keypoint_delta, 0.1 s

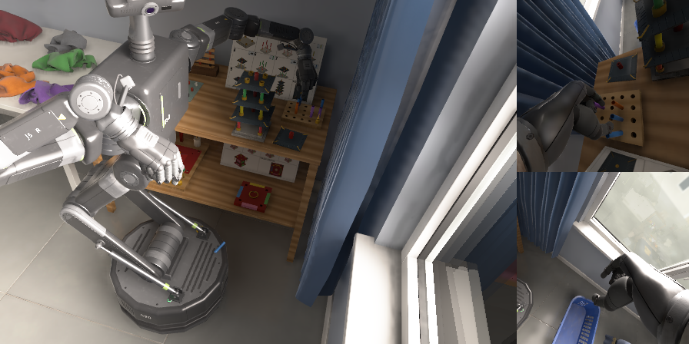R -159 597 573, 0 100 -1, 99 -1 -16, 23, tips 15 20 125, 15 73 125, 7 44 74, -10 40 66, -22 39 59. L 254 887 1410, 0 100 0, -25 0 97, 23, tips 15 -21 124, 15 -73 126, 6 -43 74, -10 -40 66, -22 -39 59. Base. Camera 1757, 6 70 71, 100 -8 0

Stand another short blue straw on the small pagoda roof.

R500500499500500501500500501t500500500i500500500m500500500r500500500l500500500 L500511500501500496499501505t500500500i500500499m500500500r500500500l500500499 B500500500
